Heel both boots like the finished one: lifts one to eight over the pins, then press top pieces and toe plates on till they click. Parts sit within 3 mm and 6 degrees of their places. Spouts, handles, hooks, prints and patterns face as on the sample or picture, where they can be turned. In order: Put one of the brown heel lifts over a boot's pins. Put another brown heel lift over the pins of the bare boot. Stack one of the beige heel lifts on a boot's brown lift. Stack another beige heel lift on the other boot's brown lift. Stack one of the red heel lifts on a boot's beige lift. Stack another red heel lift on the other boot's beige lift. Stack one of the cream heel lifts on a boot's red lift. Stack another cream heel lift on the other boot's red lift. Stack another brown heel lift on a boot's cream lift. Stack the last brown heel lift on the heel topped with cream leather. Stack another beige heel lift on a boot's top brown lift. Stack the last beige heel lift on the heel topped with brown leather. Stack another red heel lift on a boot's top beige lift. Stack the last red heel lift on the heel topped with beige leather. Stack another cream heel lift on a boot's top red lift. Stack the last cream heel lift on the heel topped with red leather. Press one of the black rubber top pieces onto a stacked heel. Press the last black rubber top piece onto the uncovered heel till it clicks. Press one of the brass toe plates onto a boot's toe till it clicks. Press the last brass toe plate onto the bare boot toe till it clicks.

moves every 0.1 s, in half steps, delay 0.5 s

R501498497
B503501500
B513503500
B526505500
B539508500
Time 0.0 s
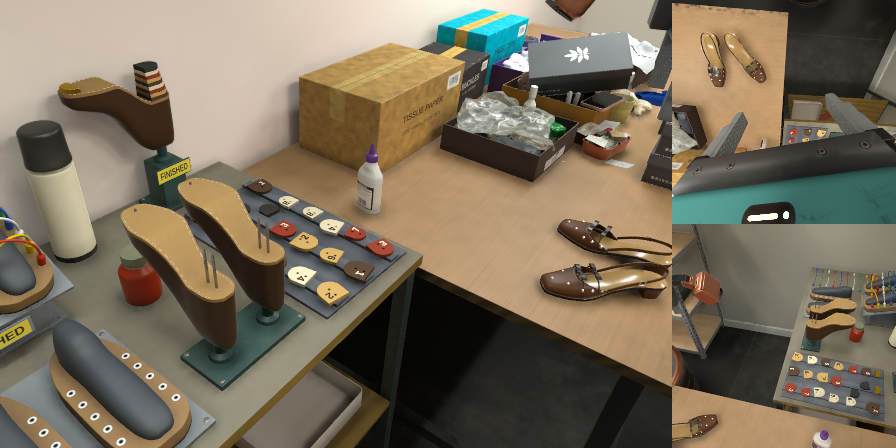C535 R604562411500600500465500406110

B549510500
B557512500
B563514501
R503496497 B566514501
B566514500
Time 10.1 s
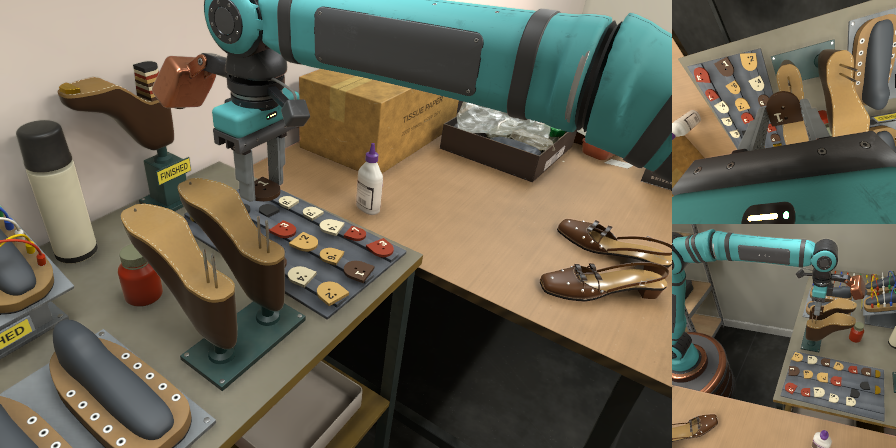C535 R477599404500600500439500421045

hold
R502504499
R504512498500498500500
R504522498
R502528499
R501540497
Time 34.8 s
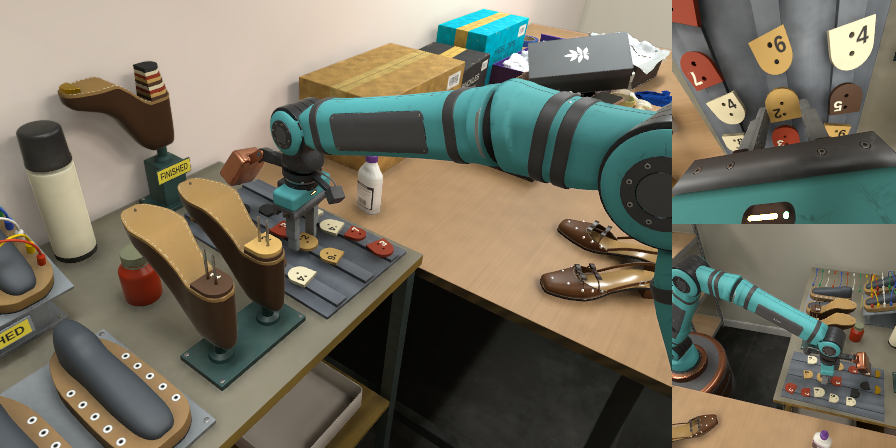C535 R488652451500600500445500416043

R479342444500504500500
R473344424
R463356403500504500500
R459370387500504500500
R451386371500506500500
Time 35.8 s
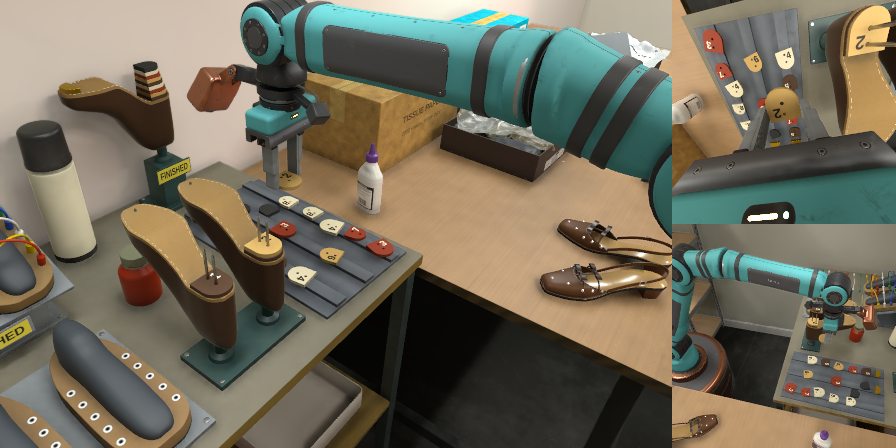C535 R480607433500600501443501418043

R445518356
R456540382
R472552423498502501500
R485546456
R496528480
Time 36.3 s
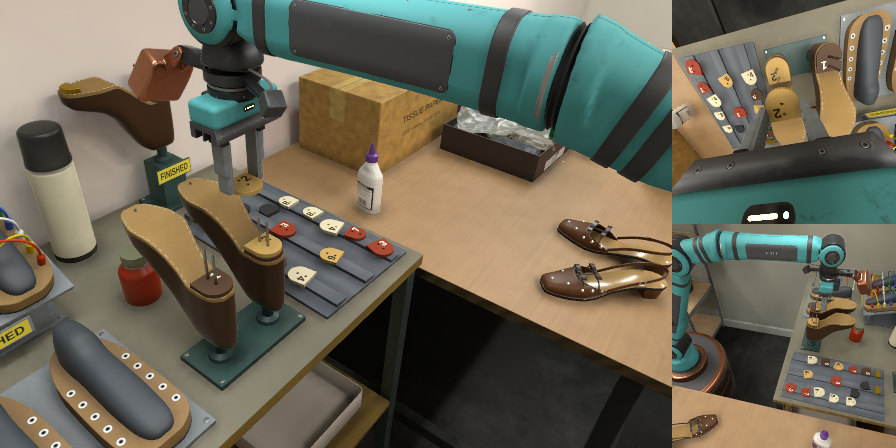C535 R469594403500600500440500420043

hold
R501502497
hold
hold
hold
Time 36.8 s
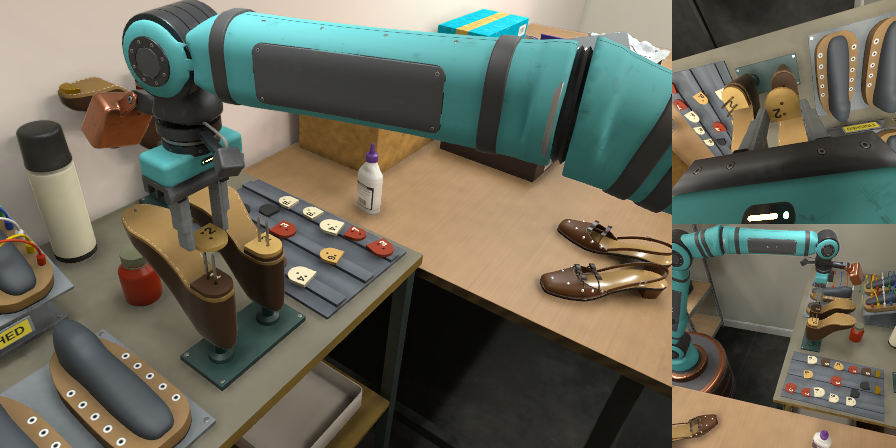C535 R461602384500600500439500421043

hold
R503498501
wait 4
R504504498
R504510498
R504518498
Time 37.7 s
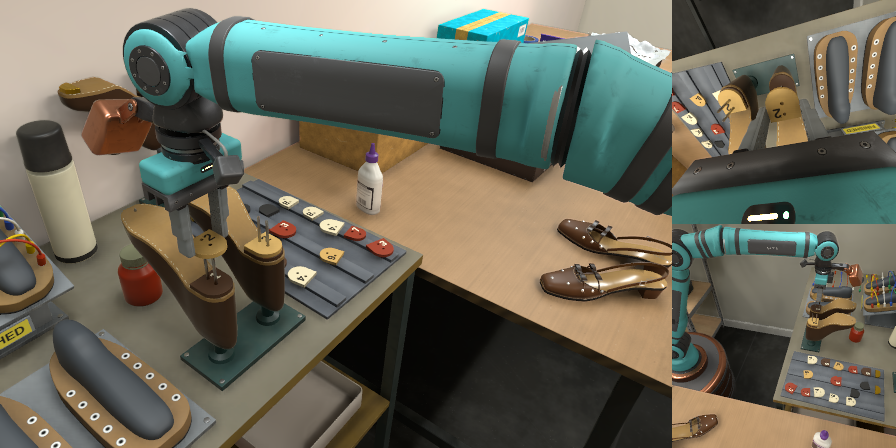C535 R461603384500600500439500421043

R502526499
R502538499
R502550499
R502554499
R502550499
R502538499
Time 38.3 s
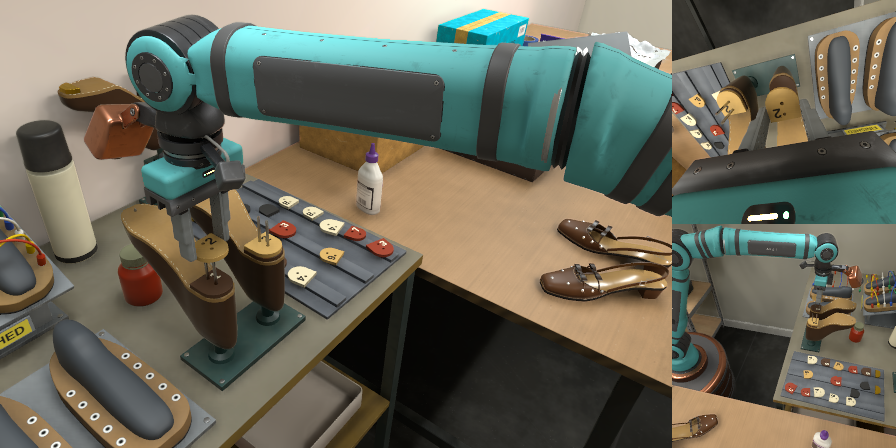C535 R461605384500600500439500421043

R502524499
R502512499
hold
hold
hold
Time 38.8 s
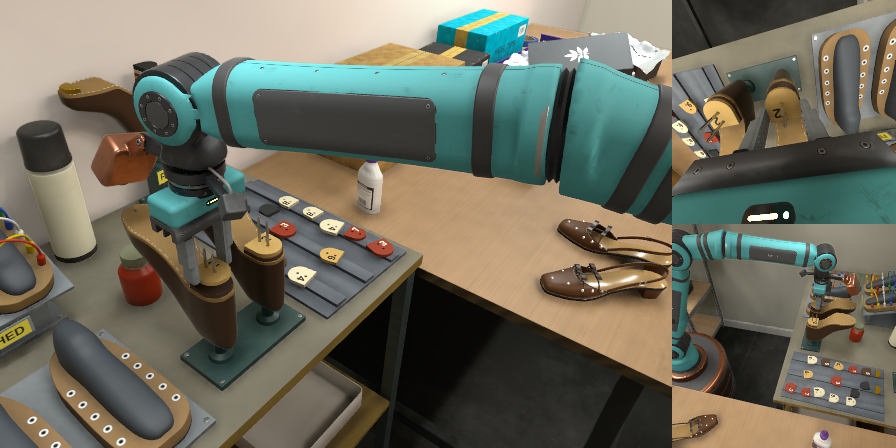C535 R461615384500600500439500421043

R502498499500500500513
R502494499
R502484499
R502468499
R502438499
R503414501
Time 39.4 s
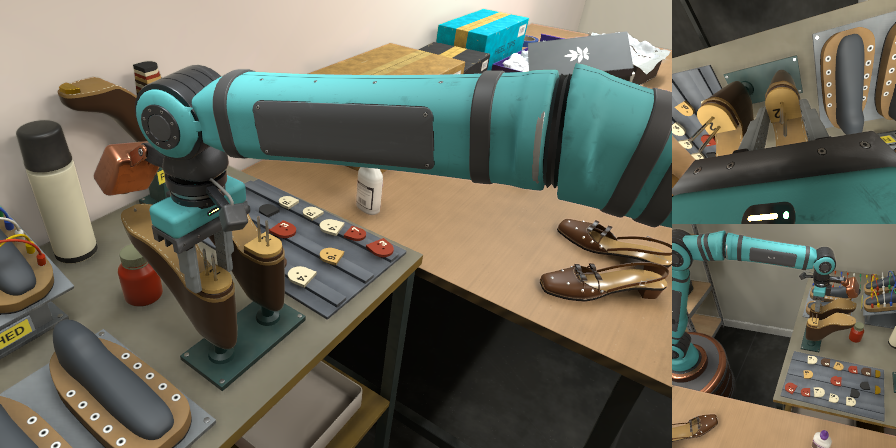C535 R461618384500600500439500421043

R512400508
R526402519
R553420546500504500500
R583444573500506500503
R607472597500510500500
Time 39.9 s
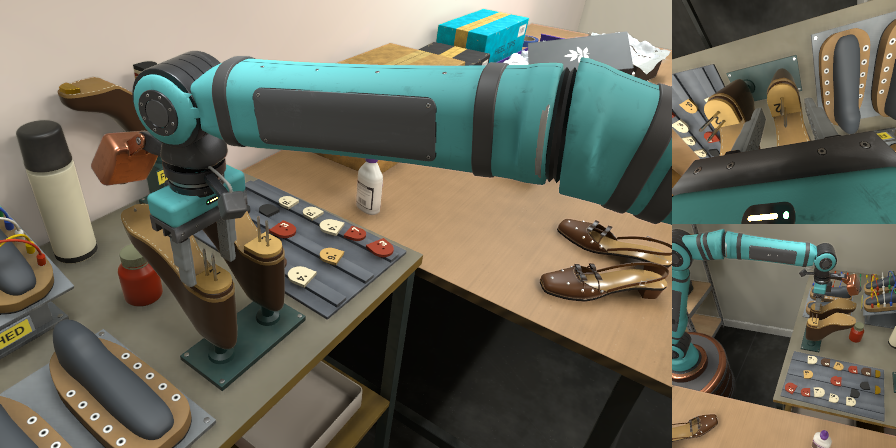C535 R461612384500600500439500421056

R619496609500514500500
R623516614500516500500
R621534615502516499500
R620548613502516499500
R617558610502518499500
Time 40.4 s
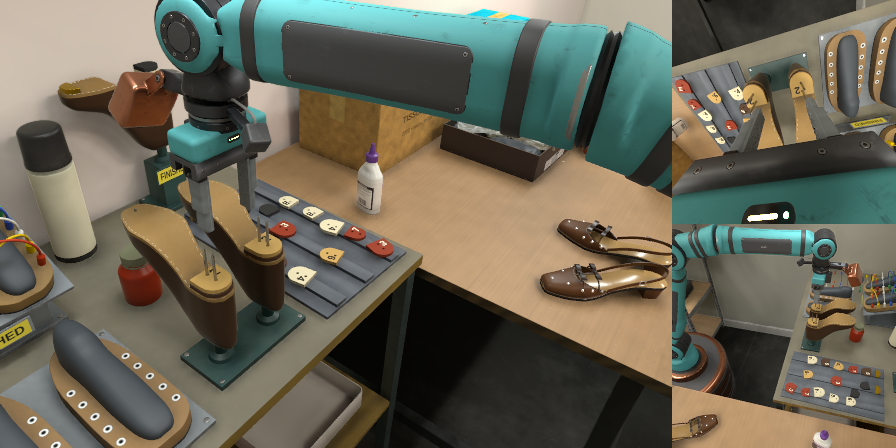C535 R470596392500600500437500422059

R611570608502518499500
R606580606502518499500
R599592600502516499500
R593602597502516499500
R584614590502516499500
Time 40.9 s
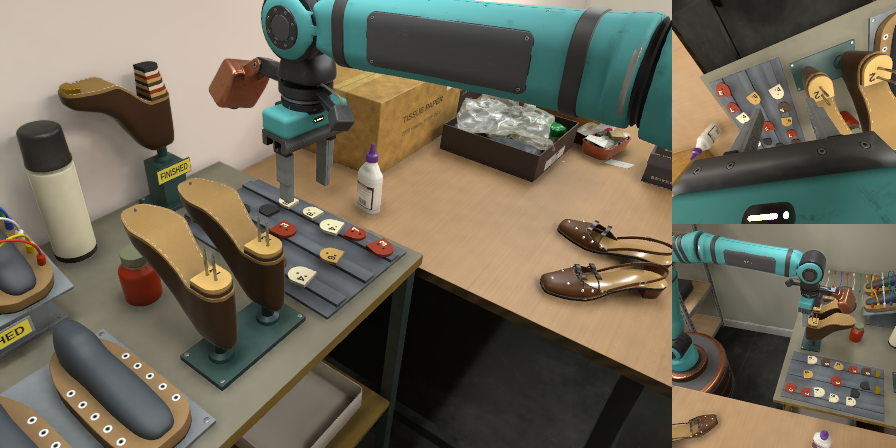C535 R496603417499600500428499430059

R573622581500514500500
R556620567500512500500
R542610551
R526586534502504499500
R516562521
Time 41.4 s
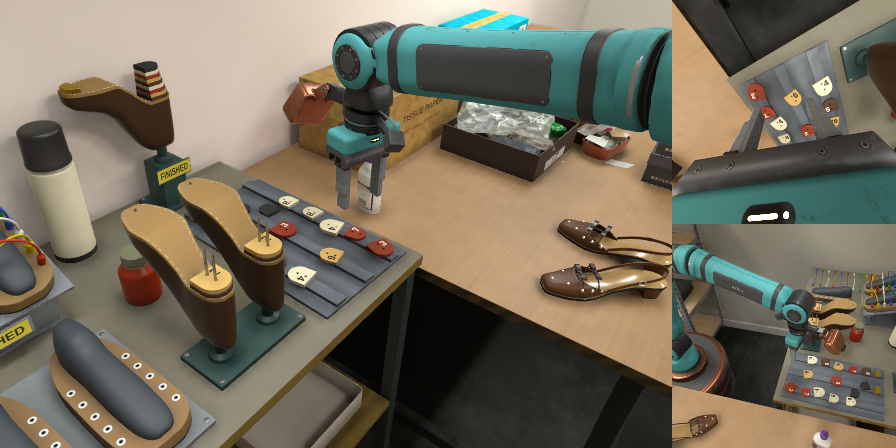C535 R514619436499600500421499438059

R507532510
hold
R502502499
hold
hold
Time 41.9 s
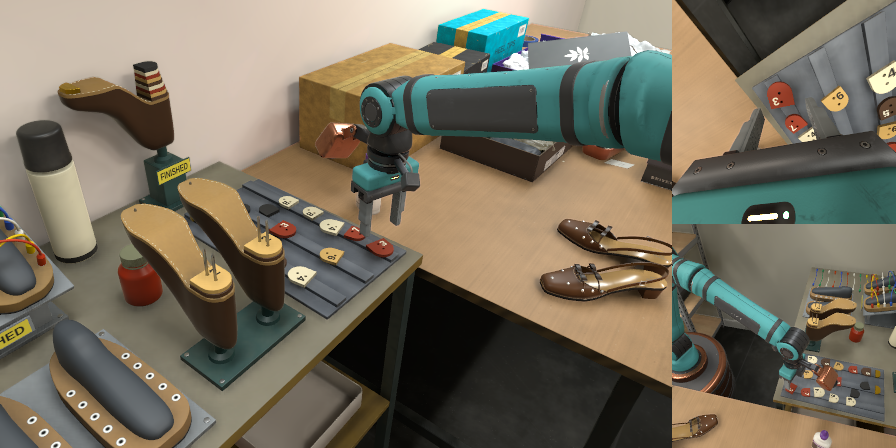C535 R524642448499600500417499444059

R501502497
R501510497
R499524498
R499532498
R499532498
R501526497
R501516497
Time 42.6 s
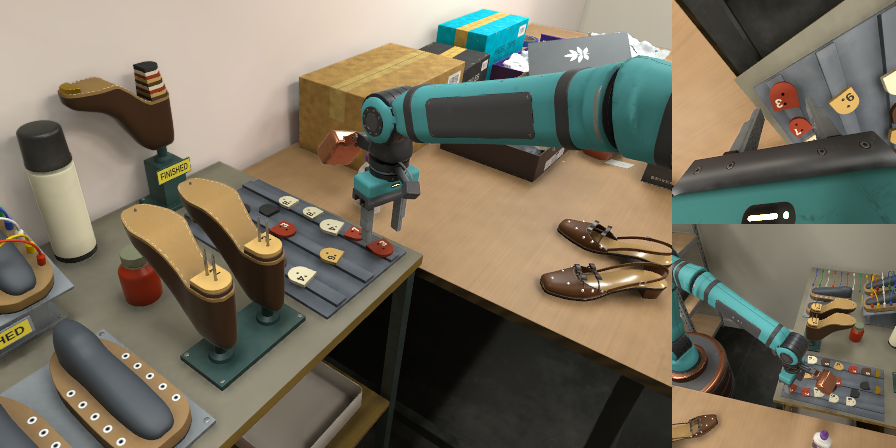C535 R524645449500600500417500444059

R501508497500500500474
R501502497
hold
hold
hold
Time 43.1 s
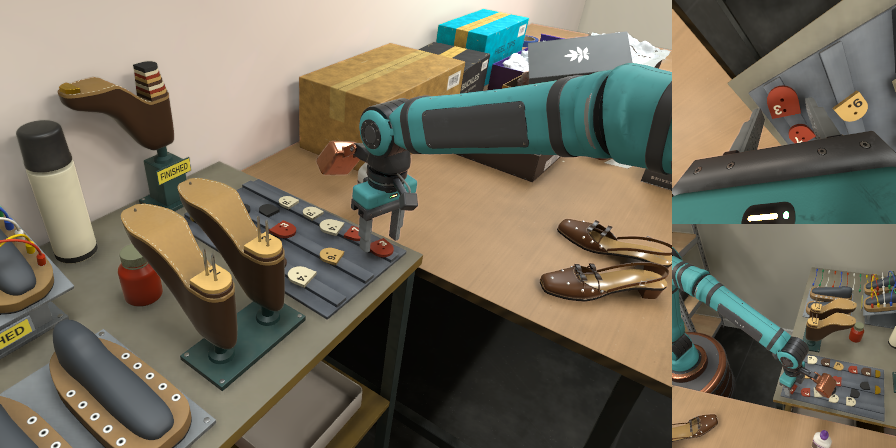C535 R524651449500600500417500444059

R502486499
R501470497
R491438491
R481410478500496500500
R460386459500492500500
R441374441500486500500
R426370426500482500500
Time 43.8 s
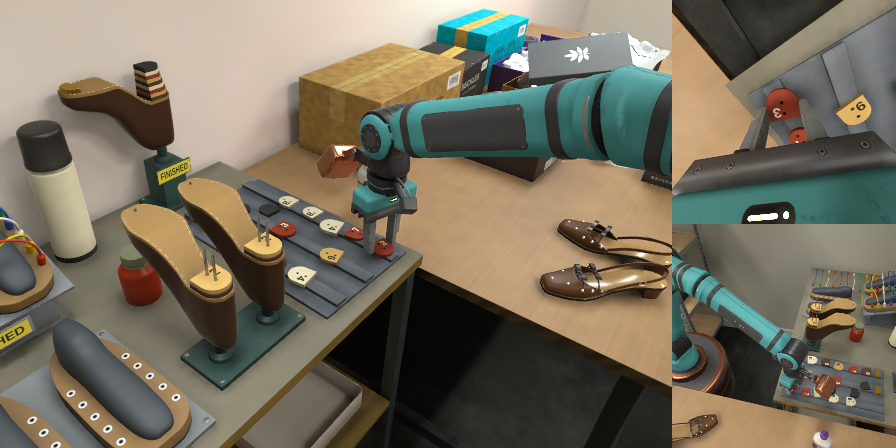C535 R524652449500600500417500444041

R414374415500480500500
R409380409500480500500
R403388405500478500500
R399394400500478500500
R395402398498478501500
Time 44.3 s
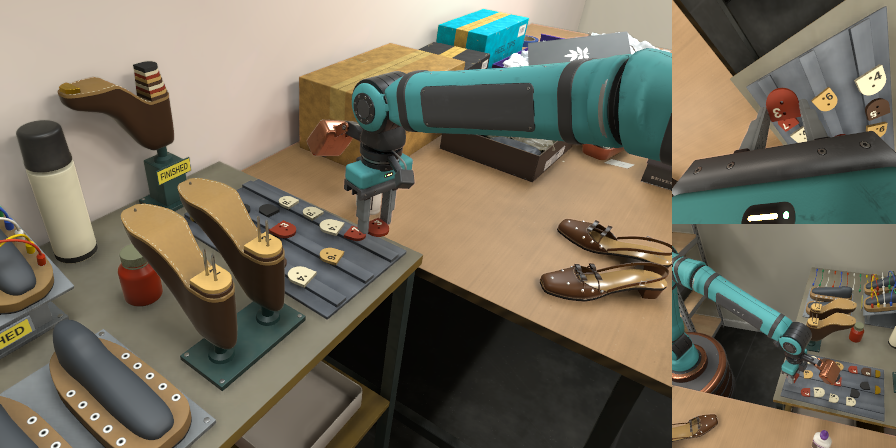C535 R519635444500600500419500441041

R392414395498480501500
R395428396498480501500
R403456405
R419486420498490501500
R445512446
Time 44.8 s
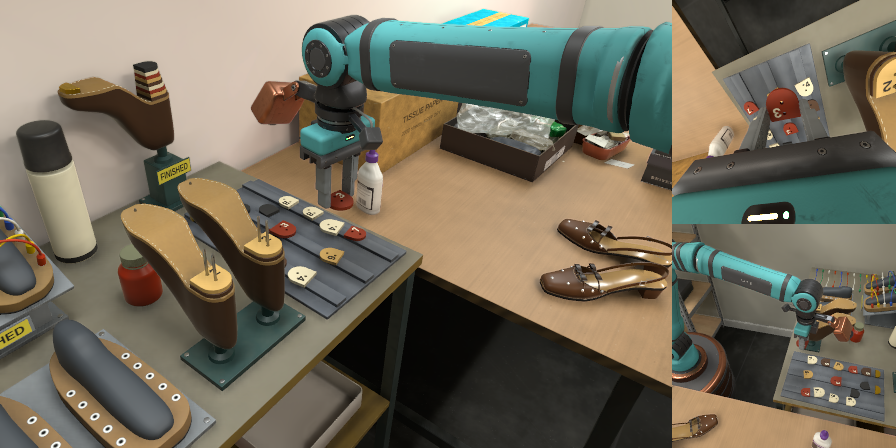C535 R501612427500600501429501430041

R470524467
R488520483
R497512493501500502500
hold
hold
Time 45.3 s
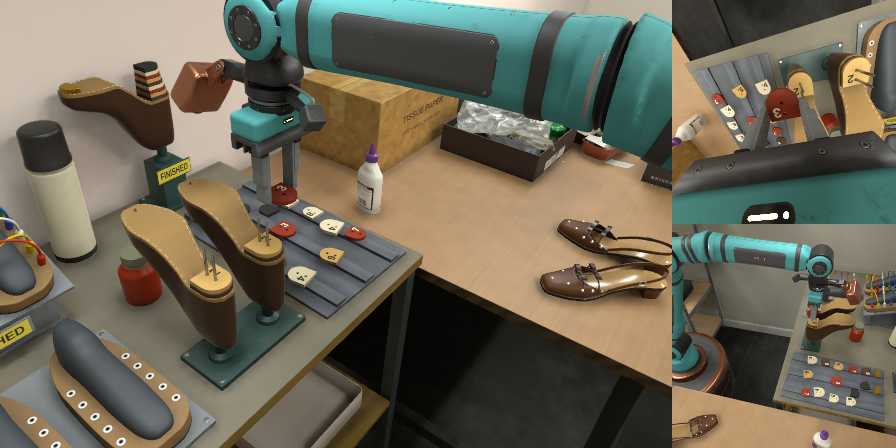C535 R480599407501600500438500422041

hold
R502504499
R502510499
R502518499
R502524499
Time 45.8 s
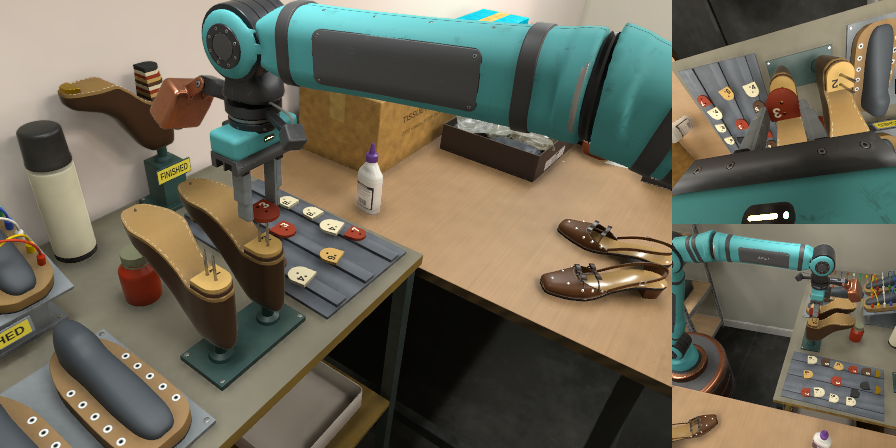C535 R476603403500600500439500421041

R502534499
R502542499
R501546497
R501544497
R501532497
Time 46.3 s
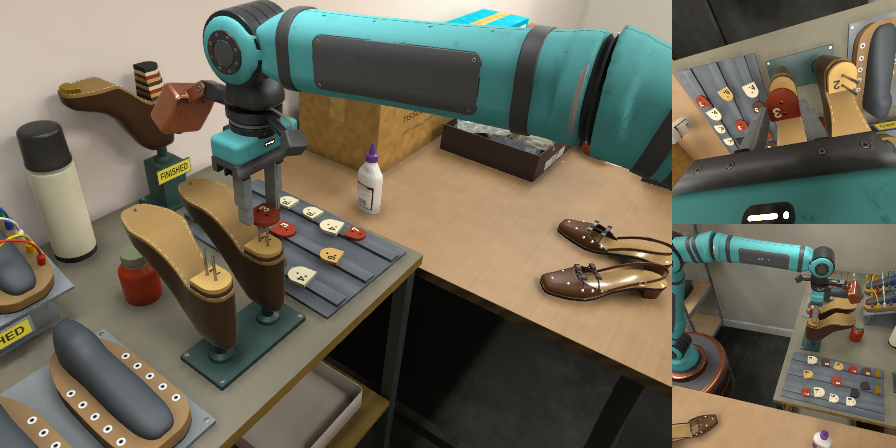C535 R476605403500600500439500421041

R502522499
hold
hold
hold
R501498497500500500513
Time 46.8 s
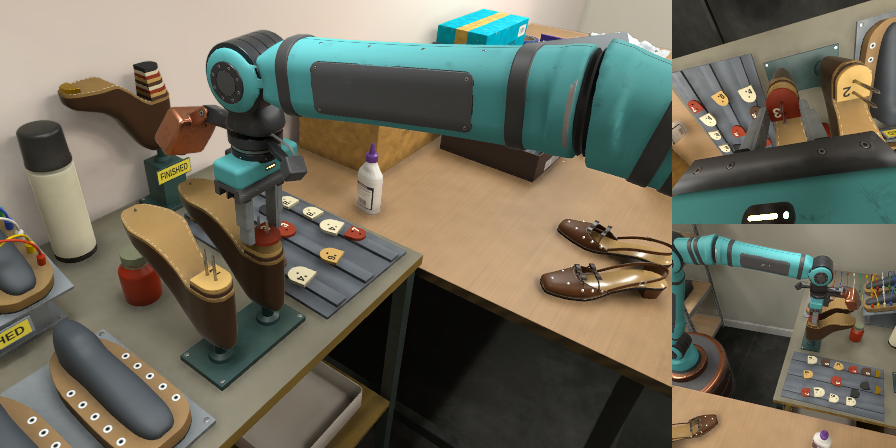C535 R476614404500600500439500421041

R501494497
R501484497
R502468499
R502440499
R503418501
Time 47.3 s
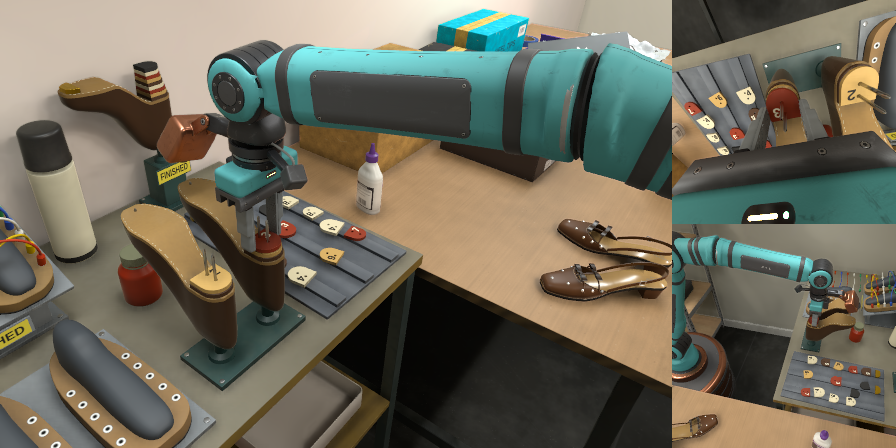C535 R476616404500600500439500421041

R505408511
R509414529
R515444563
R521478596500498500503
R525518625
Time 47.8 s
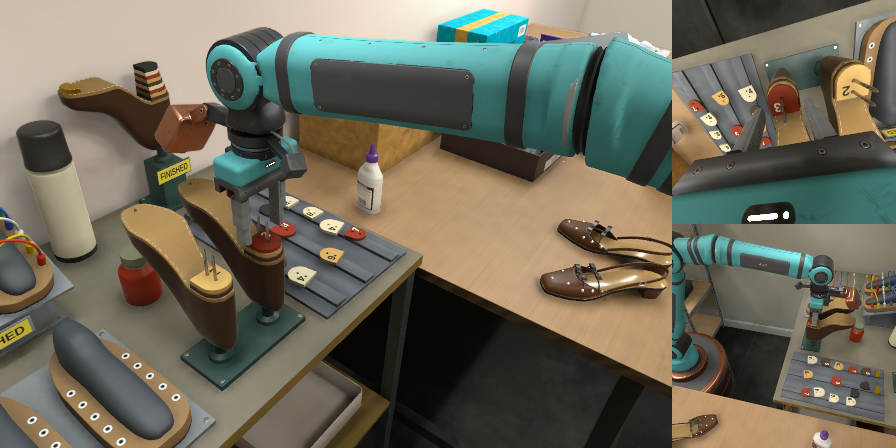C535 R476611404500600500439500421054

R527548639
R523572641502498499500
R519588636
R511600629502498499500
R508608621
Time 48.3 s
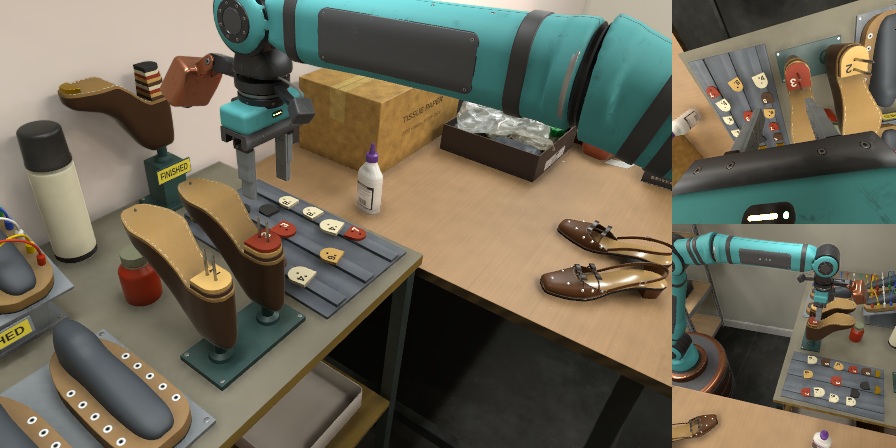C535 R478599414500600500439500421057

R499620610500498500500
R490626596
R483622575
R479608555503498501500
R480582533
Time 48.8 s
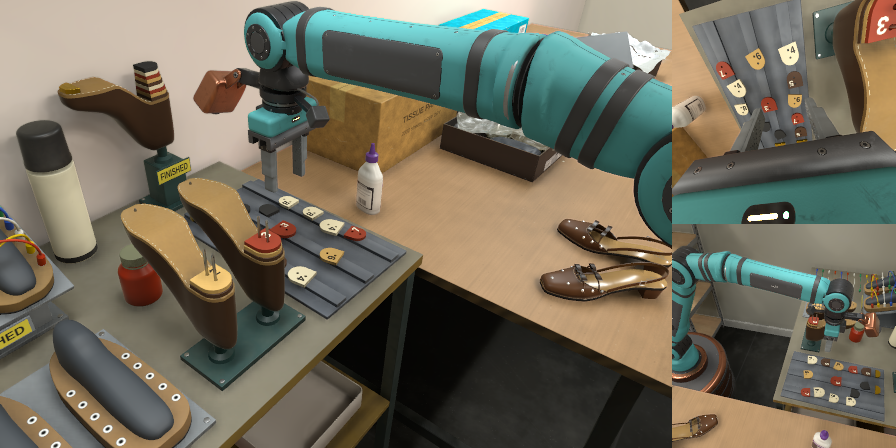C535 R482615442500600500440500420057

R484556518
R490530507
R496512502500500500500
R499500498
hold
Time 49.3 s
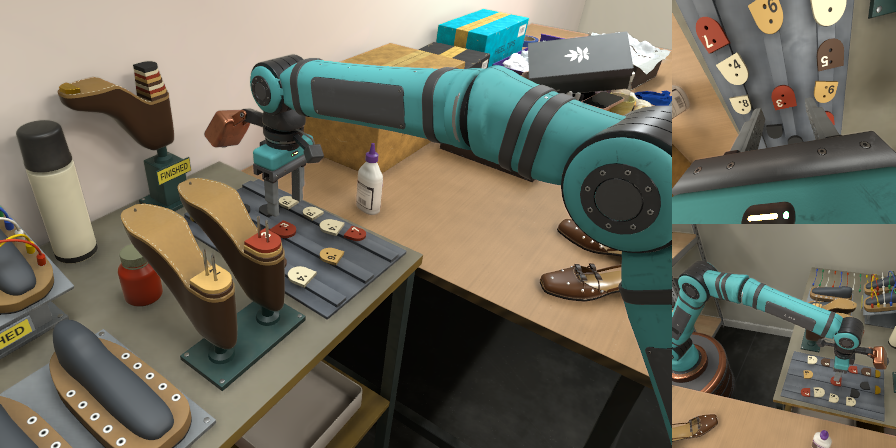C535 R479641460500600500441500419057

hold
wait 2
R501496497
R500496496
hold
hold
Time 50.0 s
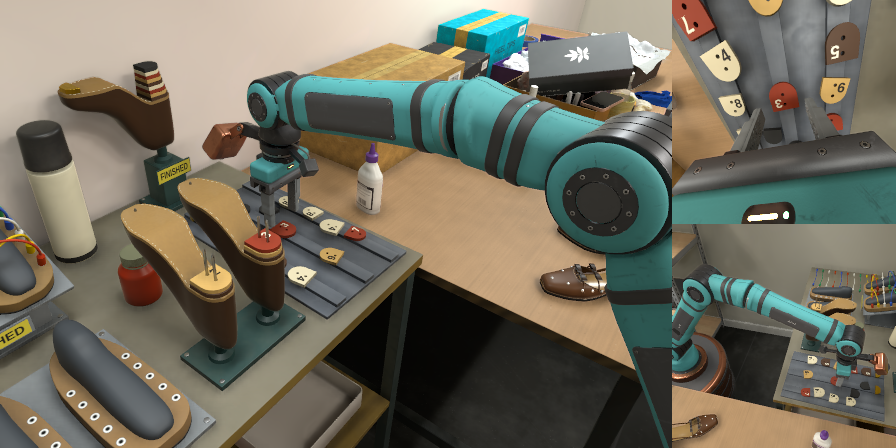C535 R477645461500600500441500419057

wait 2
R502502499
R502510499
R502522499
R501532497
R501532497
R501526497
R501516497
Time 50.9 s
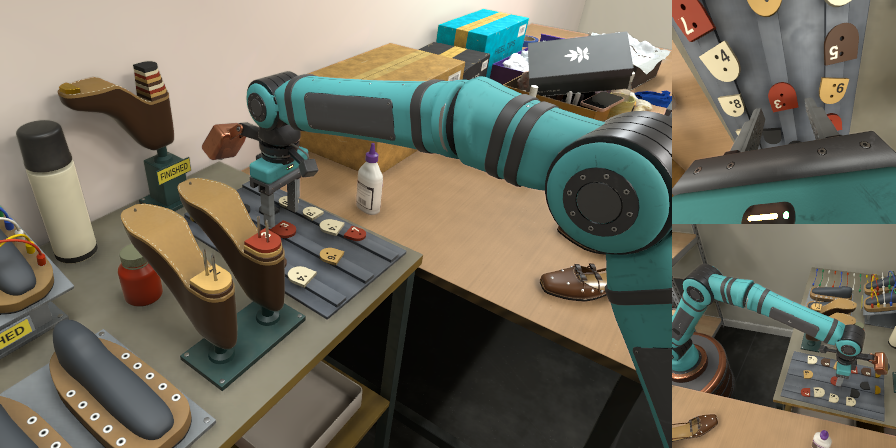C535 R477645461500600500441500419057

R500508500500500500475
hold
hold
R501498497
hold
